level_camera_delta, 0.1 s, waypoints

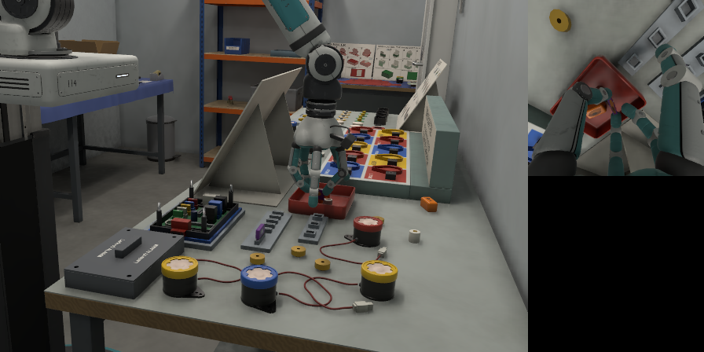R 118 315 1029, 0 100 0, -90 0 44, 27, tips 0 -23 146, 89 -29 145, 10 14 144, -14 19 147, -100 -33 140. Base. Camera 1168, 1 28 96, 100 -4 0

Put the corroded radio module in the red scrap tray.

R500516500500500500486t500506497i500500500m500500500r503491496l500500500 B501501500
